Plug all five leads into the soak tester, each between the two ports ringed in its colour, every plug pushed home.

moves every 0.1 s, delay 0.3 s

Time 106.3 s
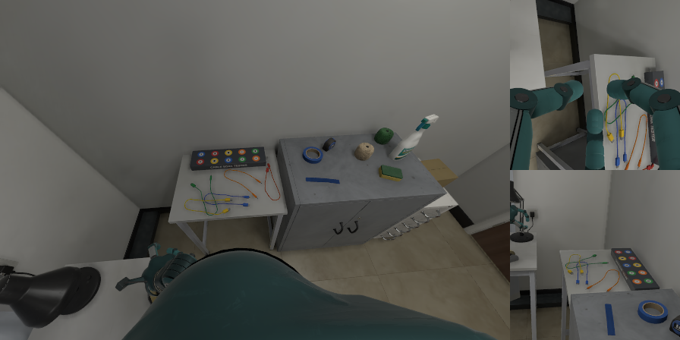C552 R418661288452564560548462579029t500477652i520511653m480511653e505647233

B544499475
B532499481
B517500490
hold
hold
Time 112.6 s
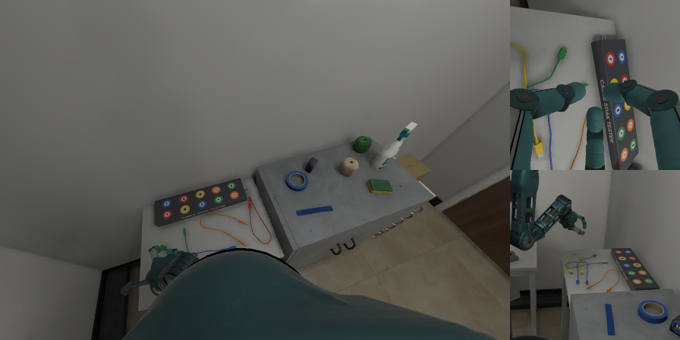C552 R419666287446563556529452583018t500481651i515508650m485508650e505647236

R501514499507483494500
R502514499507483494500
R502514500507483495500
R502514499506483495500
R503514499506483495500
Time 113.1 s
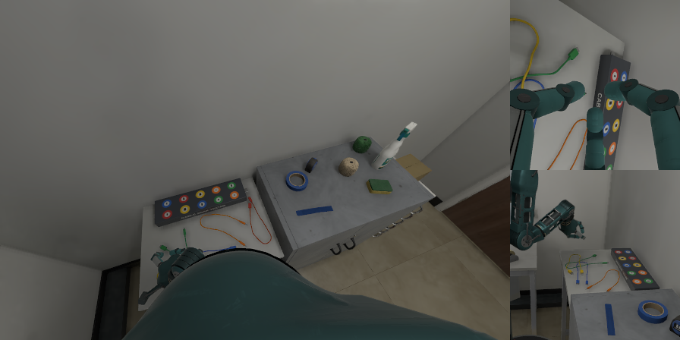C552 R419672287438563547501440580025t500479652i518510652m482510652e504647235

R503513500507482495500
R503513500506482495500
R503513500506483495500
R503513500506483495500
R504513500505482495500
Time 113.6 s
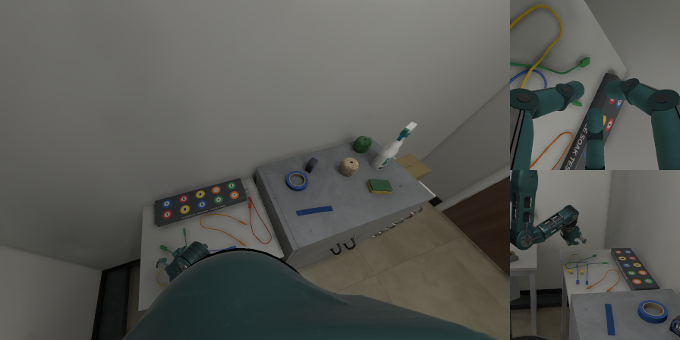C552 R420680286430564532470433568026t500478652i518511652m482511652e502647235

R504512501505482495500
R504512500505482495500
R504511500505482495500
R504511501504482495500
R504510501504482495500
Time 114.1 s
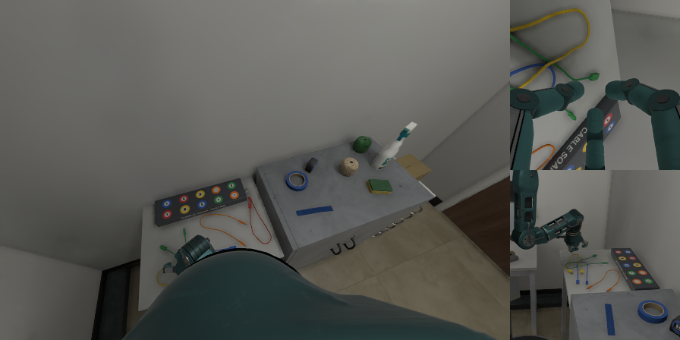C552 R423688285428568513443431544026t500478652i518511652m482511652e499648238

R504509502504482495500
R503509502504482495500
R503508502504482495500
R503507501504482495500
R503506501504482496500
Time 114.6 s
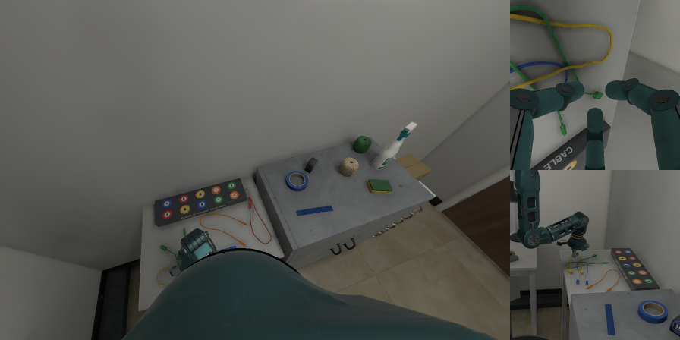C552 R425693286433574495426434516026t500478652i518511652m482511652e494648242

R503505502503482496500
R503505503503482495500
R503505502503482495500
R502504502503482495500
R502503502503482495500
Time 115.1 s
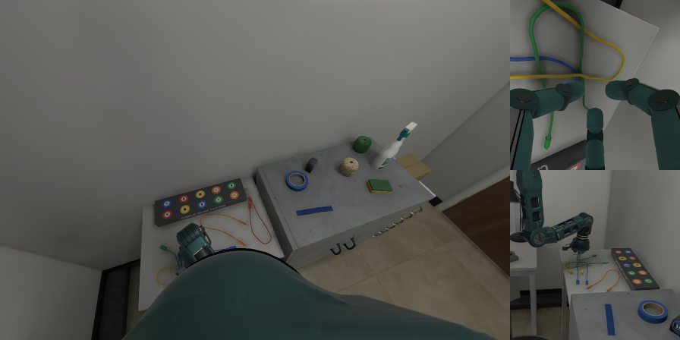C552 R427696286443579480421440489026t500478652i518511652m482511652e490648247

R502502502503481495500
R503502503502481495500
R503502503502482494500
R502502502502482494500
R502501502502482495500
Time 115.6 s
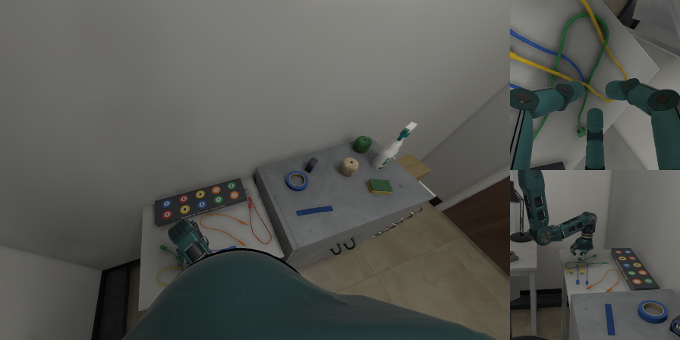C552 R428698287460585466425448459026t500478652i518511652m482511652e485647252

R502501502502482495500
R502501501502482495500
R502501501502482494500
R502500501502482494500
R503500501501482494500
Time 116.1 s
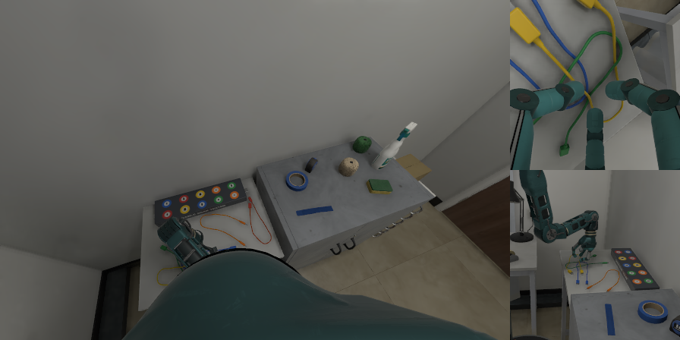C552 R430699288482589459439457434026t500478652i518511652m482511652e479646256

R503500501501482494500
R502500501501482494500
R502500500501482494500
R502500500501482494500
R502500500501482494500
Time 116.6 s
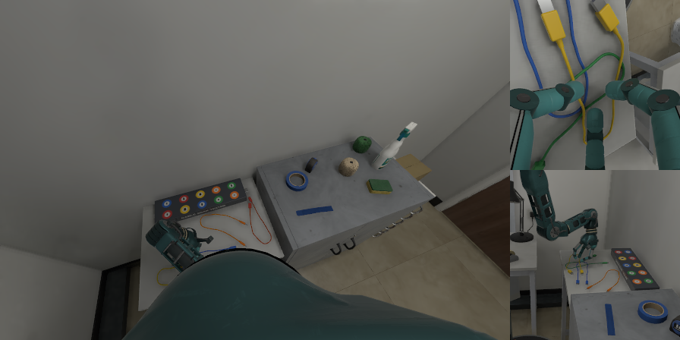C552 R432699288506591459460465415026t500478652i518511652m482511652e475645257

R502500500501483493500
R502500500501483493500
R502500499501482493500
R502500500501482493500
R502500500501482493500
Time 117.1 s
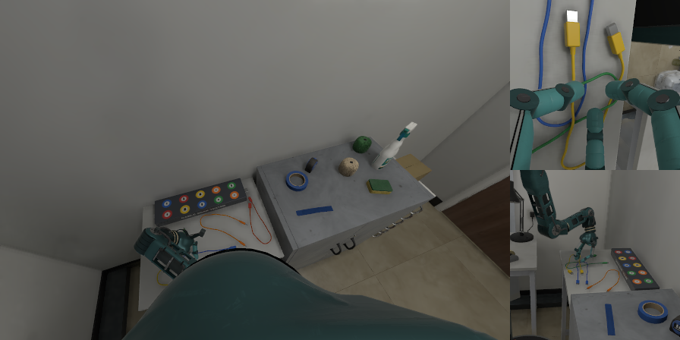C552 R434699288530589467486469406026t500478652i518511652m482511652e471644257

R502500500500483493500
R502500500500483493500
R501500501501482493500
R501500500501482492500
R501501500501483492500
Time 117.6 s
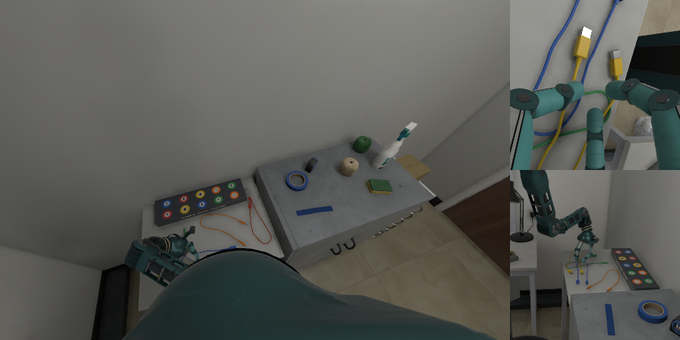C552 R436699289553583483517470406026t500478652i518511652m482511652e469644255

R500501501501483493500
R501501501501483493500
R501502501501483492500
R501503502501484492500
R502504502501485493500
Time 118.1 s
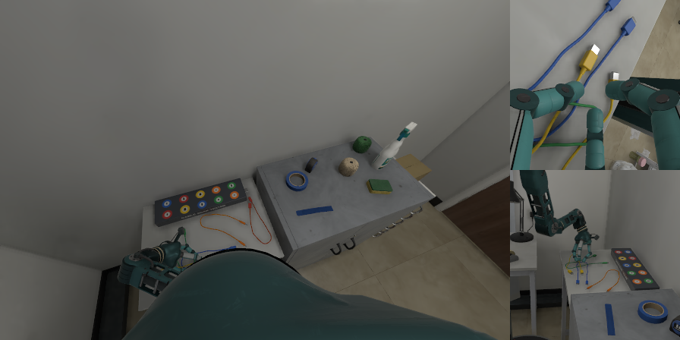C552 R437699290565576502540468414026t500478652i518511652m482511652e469644252

R505506502500488495500
R508508502500491496500
R506505502500495498500
hold
R500500500
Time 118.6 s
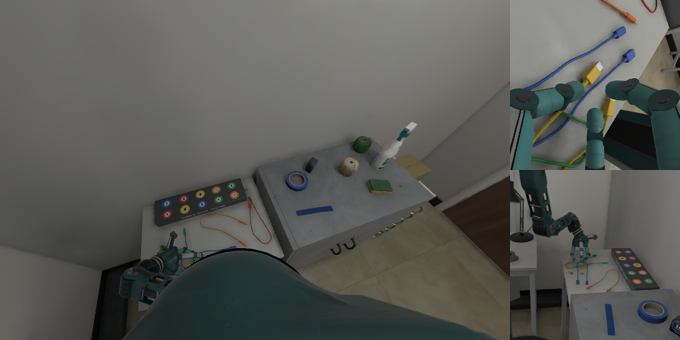C552 R439702291571567520556463426026t500478652i518511652m482511652e471645250

hold
R501501500
R509504503
R517508506
R518508506
R514506504500499501500
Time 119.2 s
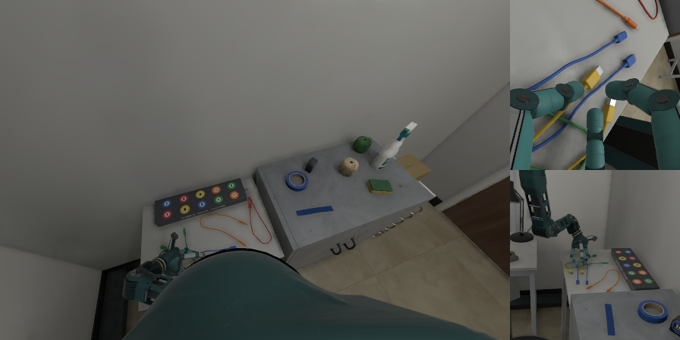C552 R440702292571567521557463427026t500478652i518511652m482511652e473646250

R508507502
R503509501
R499508500
R499507500
R500505500
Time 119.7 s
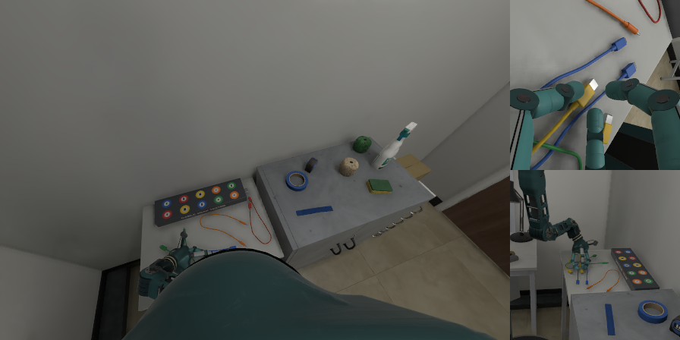C552 R447707294570568521558463427026t500478652i518511652m482511652e478647249

R500504500
hold
hold
Rt500502500i498499500m500500501
R500503501t500504500i496498500m502499501
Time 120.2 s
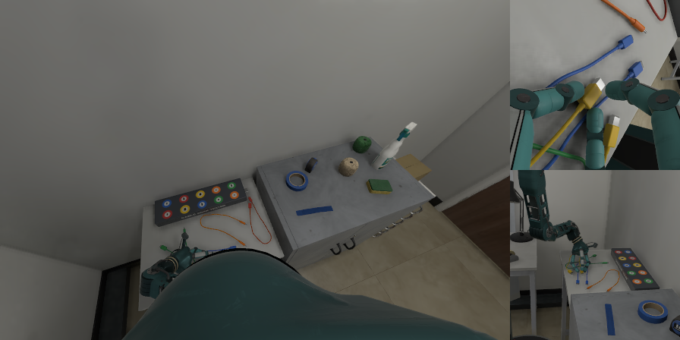C552 R447709294571567522558463427025t500479652i518511652m483510652e477647250

Rm502499501
Rt500504500i496498500m503499501
Rt500499500i496498500m500500501
Ri496498500m498501501
Rt500499500i496498500
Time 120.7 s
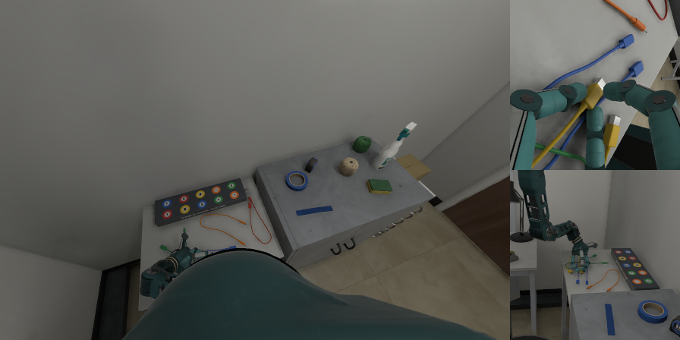C552 R447709294571568521558463427019t500482652i515509652m485509652e477647250

Ri496498500
Ri496497500
Rt500499500i496497500
Ri495497500
Ri495497500
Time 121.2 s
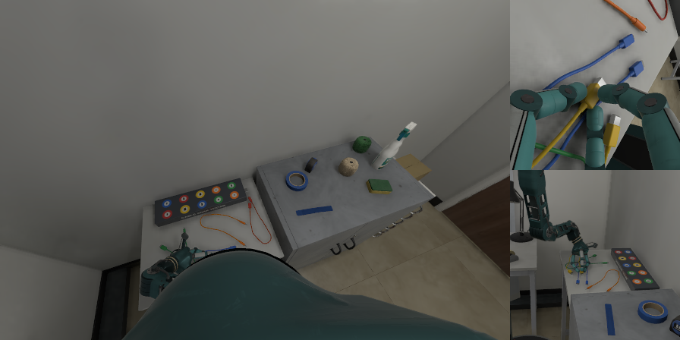C552 R447709294571568521558463427014t500481652i509505653m485509652e477647249

Ri495497500
Ri498499499m500500501
Rt500505498i493496494m506496497
Rt500506498
hold
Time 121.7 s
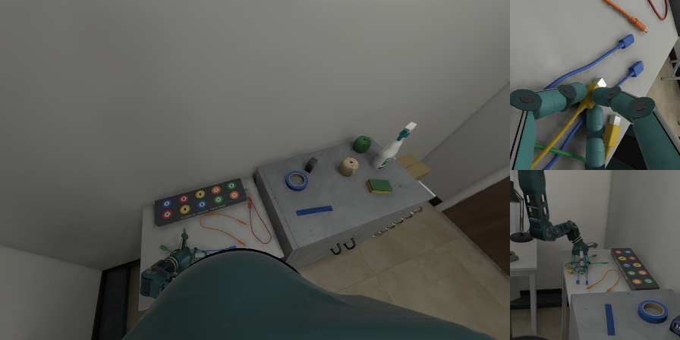C552 R447709294571568521558463427011t500481652i504502653m485509652e477647249

Ri493496496m506497498
Rt500505498i492495496m507496497
Rt500506497i491495495m508495496
Rt500507497i490494494m509495495
hold
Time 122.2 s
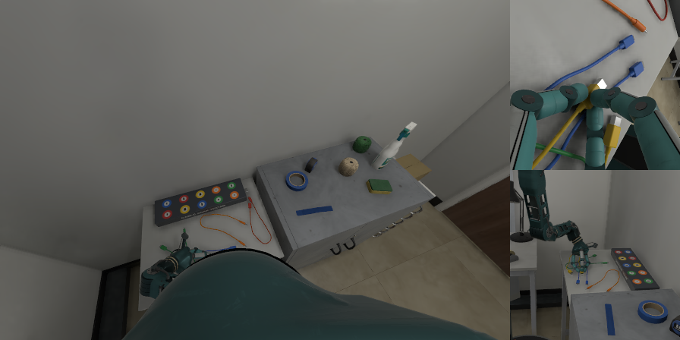C552 R447709294571567522558463427007t500483651i503502651m486508651e477647249

Rt500507497i489494493m510494495
R501501500t500508496i488493492m511494494
R501499500t500509496i487492492m512493494
R500495500t500510496i486492491m513493493
R500491500t500511495i486492490m514492492
R500488500i487492490
R500487500t500510496i489494492m513493493
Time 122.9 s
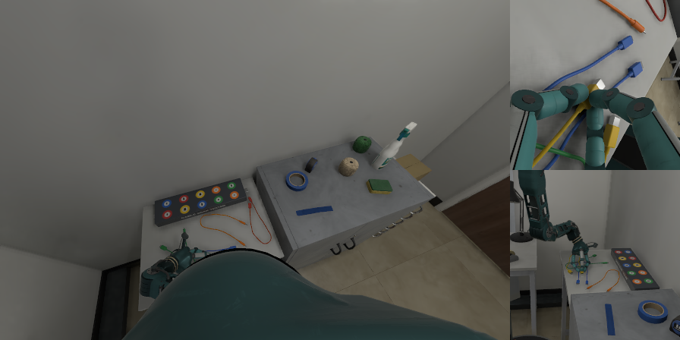C552 R447707294570568522558463427004t500484651i500500650m487508651e477647249

R500491500
Rt500510495
hold
hold
hold
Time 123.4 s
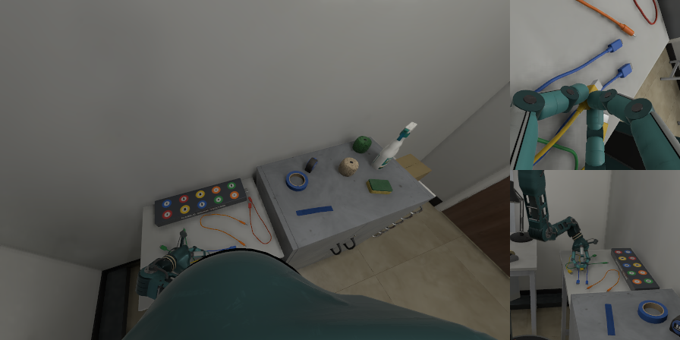C552 R447703294570568522558463427004t500484652i500500650m487508651e478647249

R500490500500501500500
R499481501500503500500
R497484504499509502500
R495492507498515503500
R495496508498518503500
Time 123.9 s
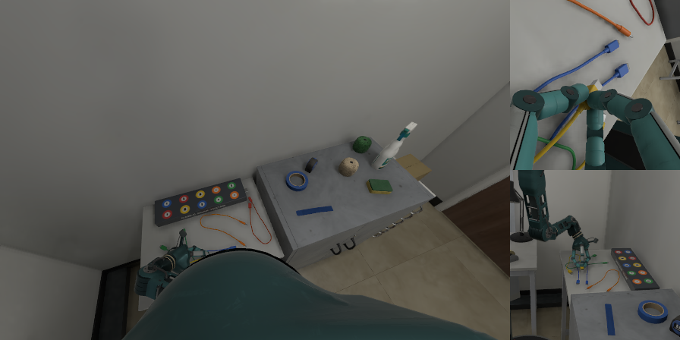C552 R447699294571568520556463426004t500484651i500500650m487508651e478647249

R495496508498518504500
R495497507497518504500
R496497507497518504500
R496497506498518504500
R496497506498518504500
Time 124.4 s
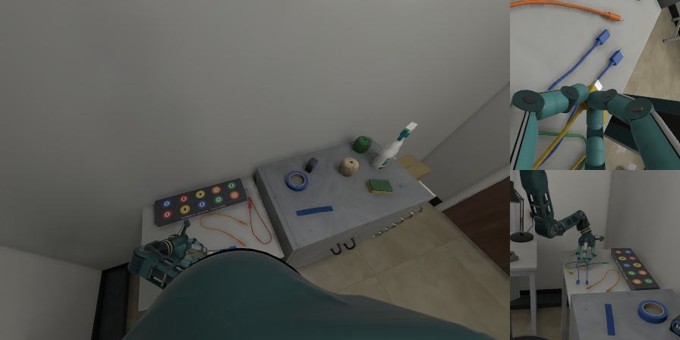C552 R444697297568573495533463413004t500484651i500500650m487508651e470644255

R495498505497518505500
R495498505497519505500
R496498505498519504500
R496498505498518504500
R495499504498518504500
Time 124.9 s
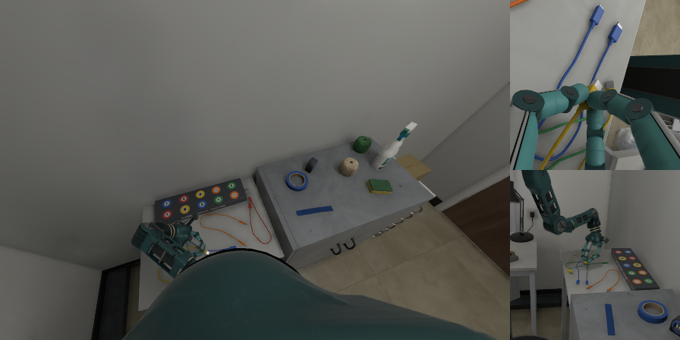C552 R441695299556577469505460409004t500484651i500500650m487508651e465641263

R495500504498518504500
R495500504497518504500
R495500503497519504500
R495500503497519504500
R495500503498518504500
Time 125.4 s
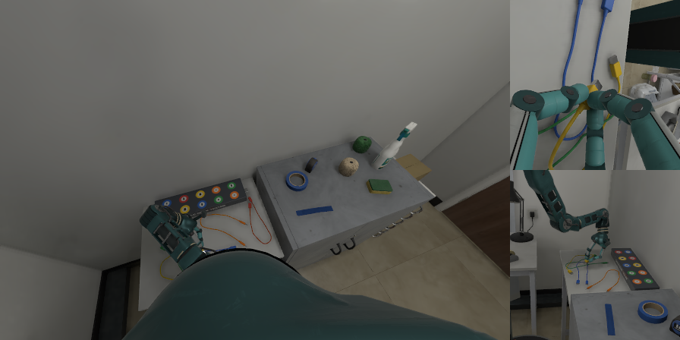C552 R438695301536579450478455413004t500484651i500500650m487508651e463638271

R494500503498518503500
R494500503497519503500
R494501504497519503500
R494501503497518503500
R494501503497518503500
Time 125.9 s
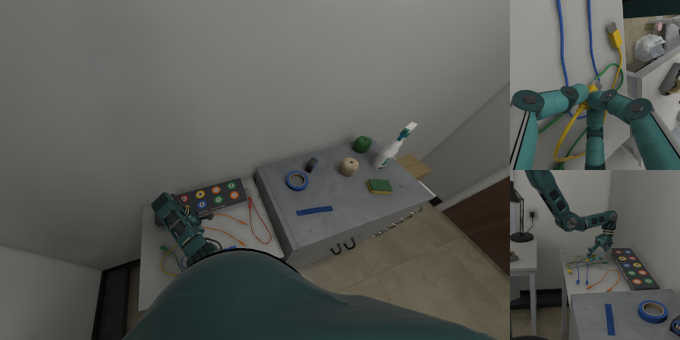C552 R434695303508577437450448430004t500484651i500500650m487508651e464636277

R494501503497519503500
R494501503496519502500
R494501503496518502500
R493501504496519502500
R494502503496519502500
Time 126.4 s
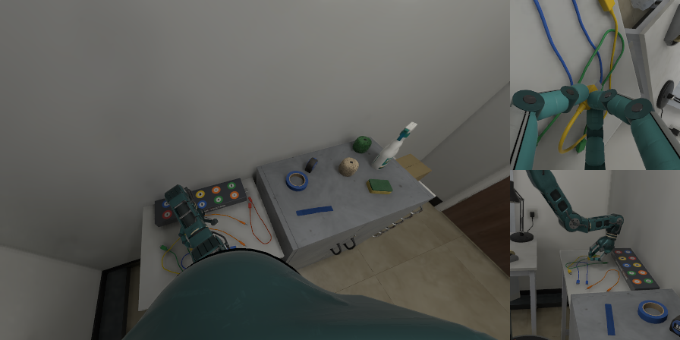C552 R430696304484573434434442452004t500484651i500500650m487508651e466635281

R494502503496518501500
R494502503496518501500
R494501504496519501500
R495502504495519501500
R494502504495518501500
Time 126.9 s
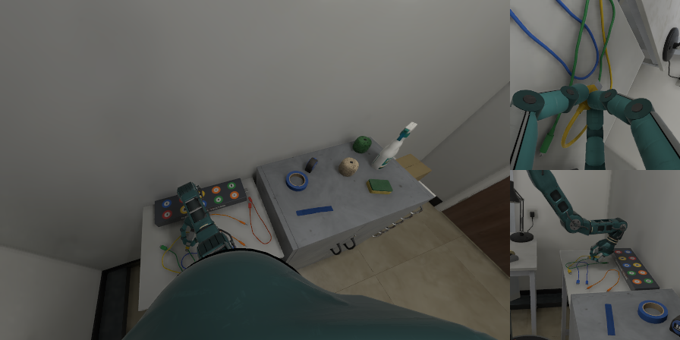C552 R425696306457567440423438485004t500484651i500500650m487508651e470636282

R495502504494518501500
R495501504494518500500
R495501505494518500500
R495501505494518500500
R496501505494518500500
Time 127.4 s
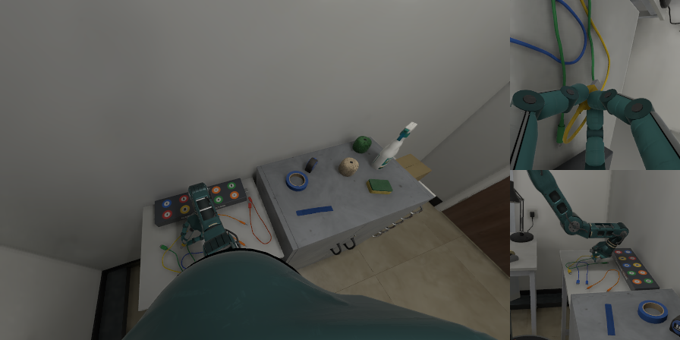C552 R422697309439562450424437515004t500484651i500500650m487508651e473637283

R496501505493518500500
R496501505493518500500
R497501505493518500500
R497501506492517500500
R497500506492517500500
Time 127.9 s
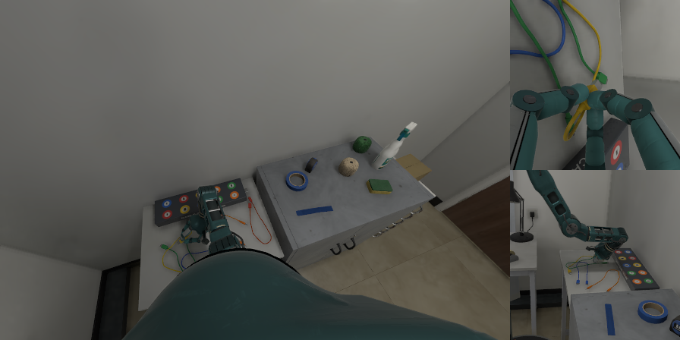C552 R419697312425557466434441547004t500484651i500500650m487508651e477638281

R497500506492517500500
R497499506491517500500
R497498507491517500500
R498498507491517500500
R498498507491517500500
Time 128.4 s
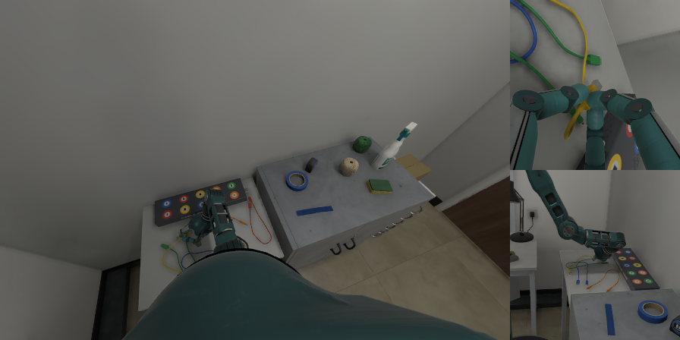C552 R417697316416553485456452576004t500484651i500500650m487508651e480640279

R498497508491517500500
R498496508490516500500
R499495507490516500500
R498494508490516501500
R498493508490516501500
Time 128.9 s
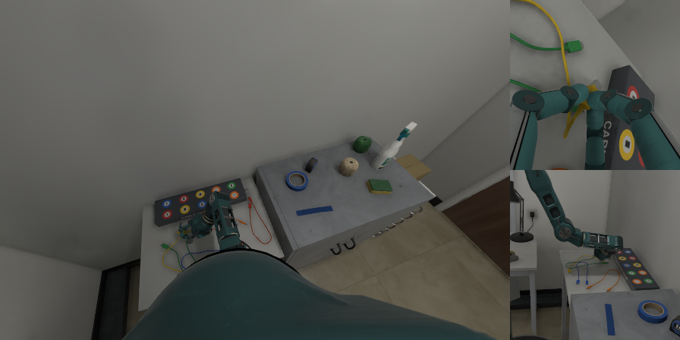C552 R416696320414552501480465592004t500484651i500500650m487508651e482641276

R499493508489516501500
R499493508489515501500
R498492508489515501500
R498491508489515501500
R499491507488515500500
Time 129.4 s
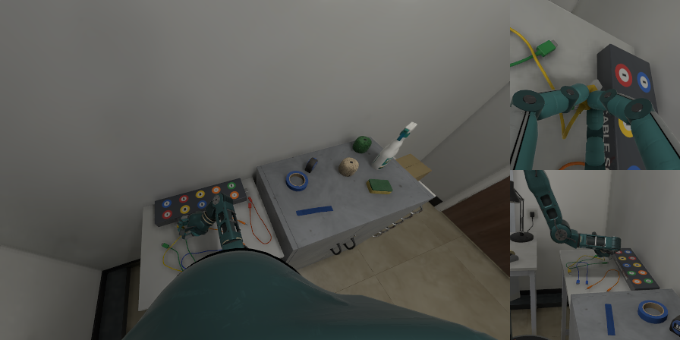C552 R416692326417553517511486598004t500484651i500500650m487508651e484643272

R499491508487515500500
R499491507487514500500
R499492507487514500500
R499493507487514500500
R499493506487513499500
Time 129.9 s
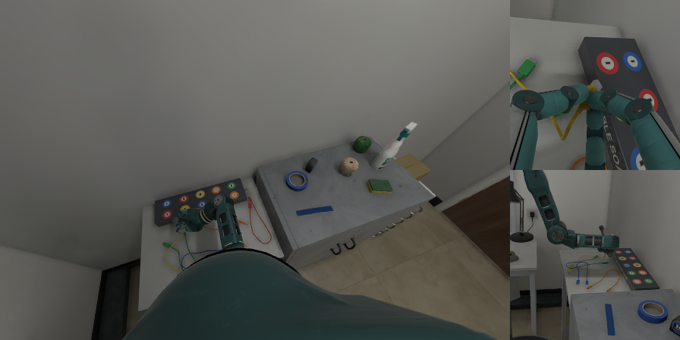C552 R415687330423558526538509592004t500484651i500500650m487508651e485644269

R500494506486512499500
R500495506486512499500
R500496506486513498500
R501498505486513497500
R501499505486512497500
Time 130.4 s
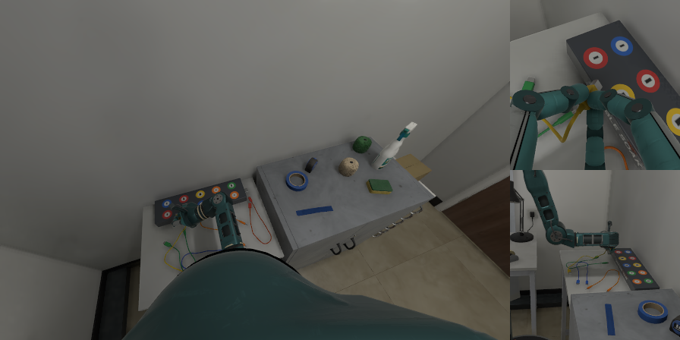C552 R415684333430565528557528577004t500484651i500500650m487508651e485645268

R501500505486512497500
R501500506485512497500i489495492m513492492
R502501506485512497500
R502502505486512497500i489495493
R502503504486512497500
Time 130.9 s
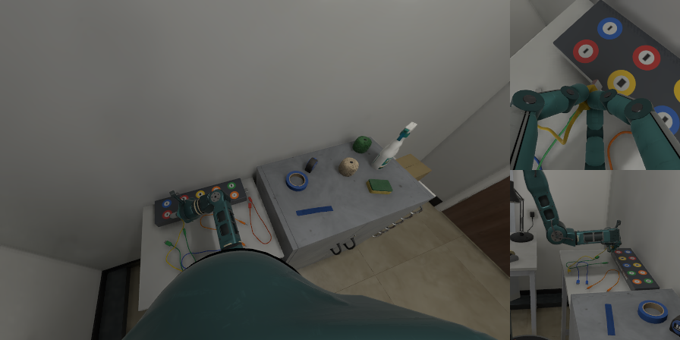C552 R416684336440576523574543552004t500484651i500500650m487508651e485644269

R502502505486512497500
R502502505486512497500
R501501505486512497500
R501501505485512498500
R501502505487512498500
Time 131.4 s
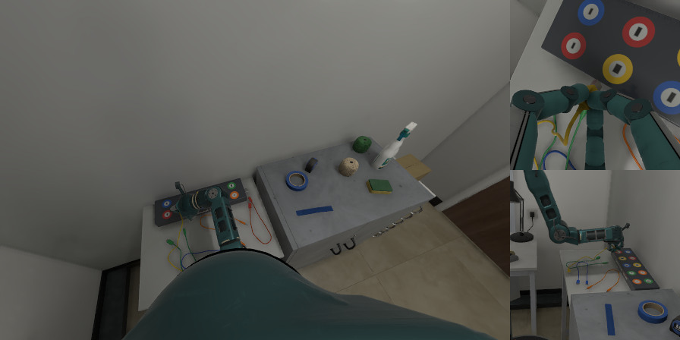C552 R417686338448584514585548522004t500484651i500500650m487508651e483643272

R500501504492508499500
hold
Ri489495492
Ri489495492
Ri489495492
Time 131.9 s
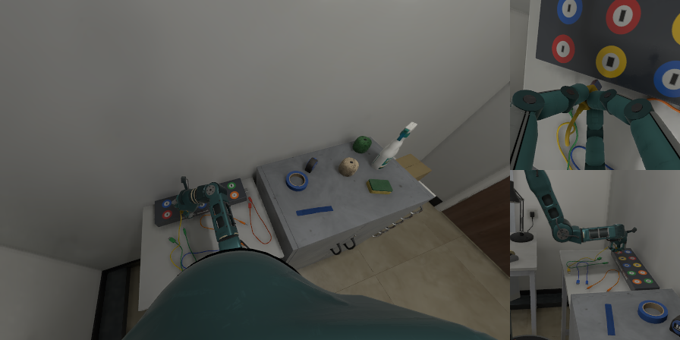C552 R417686340452587506588548499004t500484651i500500650m487508651e482642274

Ri489495493
Ri489495493
R500500502495504499500i489495493
R500501504489509498500i489495492
R499501506487512498500i489495492
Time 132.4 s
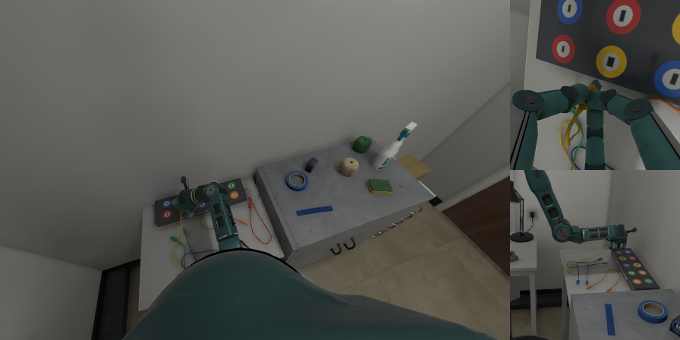C552 R417686340452587506588548499005t500484651i500500650m487508651e482642274

R499501507486514499500i489495492
R498501508486514499500i490495492
R498501508487514499500i489495492
R498500508488514500500i489495493
R498501508488514500500i489495493
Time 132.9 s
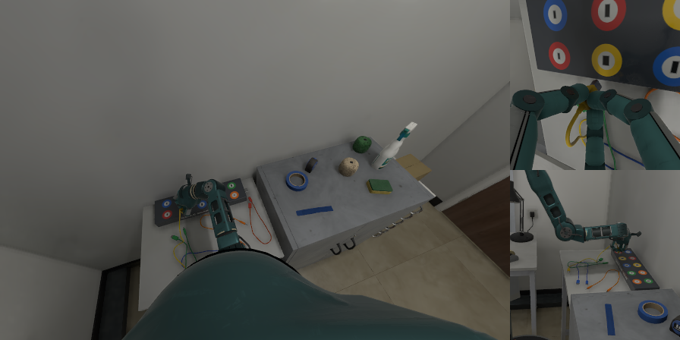C552 R417687343454589495585542469004t500484651i500500650m487508651e481640278

R497502509488514500500i489495493
R496503510489513500500i489495492
R497507508491511500500i489495492
R499509506494509500500i489495492
R500507503497505500500i489496493
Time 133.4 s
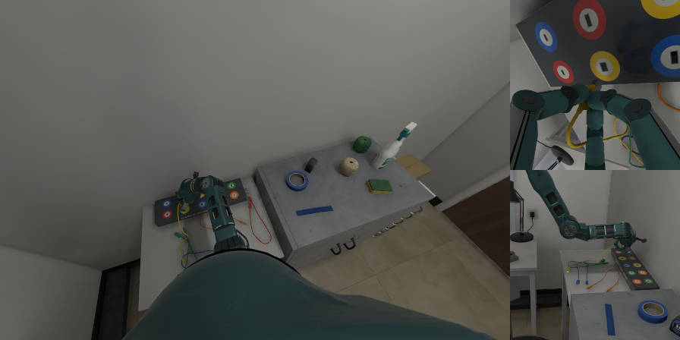C552 R415688347452587487573532440004t500484651i500500650m487508651e479638282

R500503501i489496493
Ri489496493m513492492
R500500500500500500500i489496493m513492492
Ri489496493m513492492
Ri489496493m513492492
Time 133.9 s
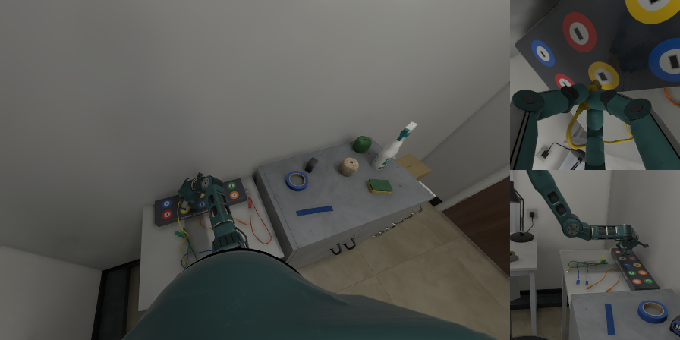C552 R415691349450586486568528432004t500484651i500500650m487508651e478637284

Ri489496493m513492492
R500502500499500499500i489496493m513492492
R499506500i489496493m513492492
R499507500499500499500i489496493m513492492
R499507500i489496493m513492492
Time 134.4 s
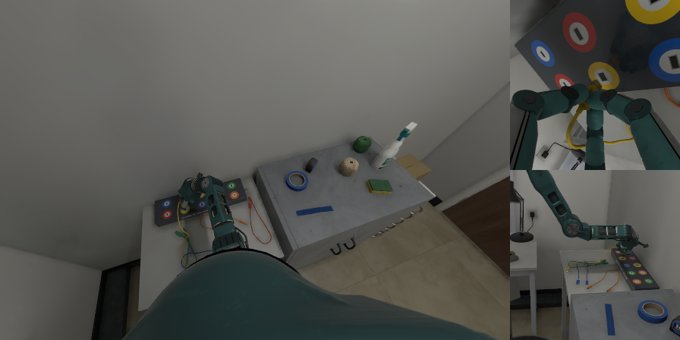C552 R415691349451586485568527432004t500484651i500500650m487508651e478637284

R500505500i489496493m513492492
R500504500i489496493m513492492
R501503500i489496493m513492492
R500503500i489496493m513492492
R500504499i489496493m513492492
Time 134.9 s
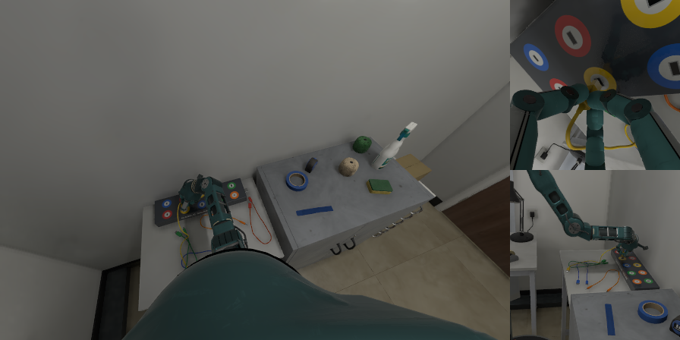C552 R415694349452586484568526432004t500484651i500500650m487508651e478636285

R500505499i489496493m513492492
R500507499t500511494i487495491m515491491
R499508499t500513493i485493489m517489489
R499508499t500515492i484492487m519488487
R499509498i484493488
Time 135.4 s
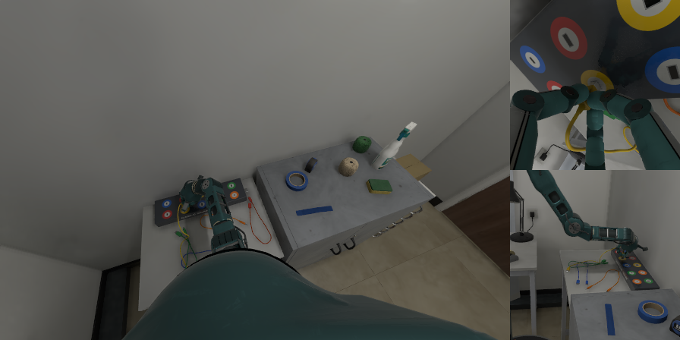C552 R415696349451586485568526432005t500484651i500500650m487508651e477636286

R498510498i484493489
R498512497i485493489m519489488
Ri485493489
Ri485493489
Ri485493489
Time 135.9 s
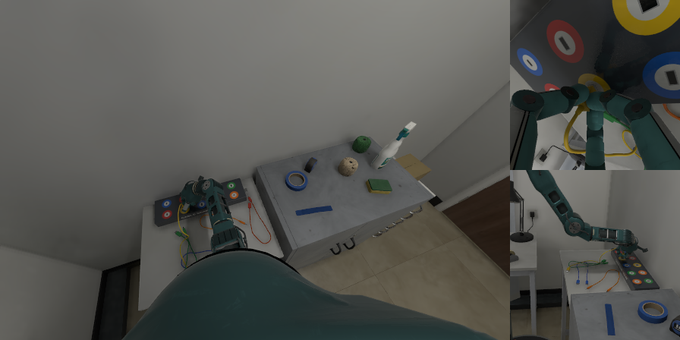C552 R414698350451586485568527432005t500484651i499499649m487507651e476635287

R498508497i485493489
Rt500512494i487494491m516490490
R498506498t500505498i494497497m507496497
R499504499t500499500i501500500m500500501
R500502499t500499500m499500500
R500500500t500499500i502501500m499501500
R500499500t500498500i503501500m498501499
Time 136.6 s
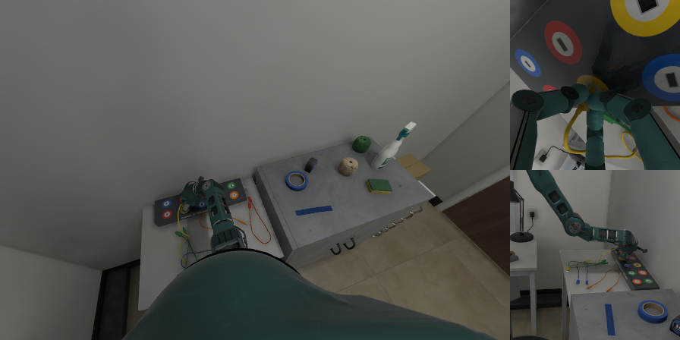C552 R414698349451586485568527432005t500483651i499500650m487508651e477635287

Rt500496500i505503501m496502500
R502493501t500491501i514508502m491505501
R504486502i518510502m493504501
R509477504t500497501i515509502m497502501
R514469503t500501500
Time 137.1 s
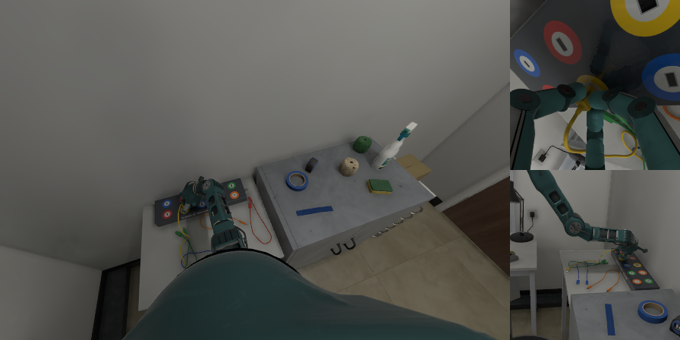C552 R415697349452586484568526432017t500477652i506503650m481511651e478636286

R517473500504495500500t500502500
R517484495509489499500i502501500
R514493492512486498500
R511498492513486497500
R509501492512485496500
